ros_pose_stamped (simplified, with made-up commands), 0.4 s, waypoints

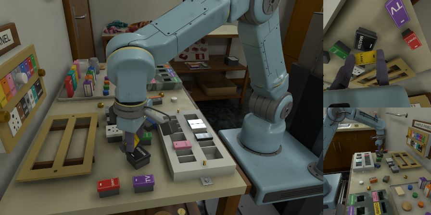R 564 207 76, 4 -2 -100, 48 88 0, 43. Camera 576 600 388, -17 -86 -48, -98 19 2
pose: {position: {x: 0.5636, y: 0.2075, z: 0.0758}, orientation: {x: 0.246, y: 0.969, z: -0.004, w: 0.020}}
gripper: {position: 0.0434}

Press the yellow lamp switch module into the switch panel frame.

pose: {position: {x: 0.5337, y: 0.2123, z: 0.0814}, orientation: {x: 0.451, y: 0.869, z: 0.095, w: -0.180}}
gripper: {position: 0.0338}
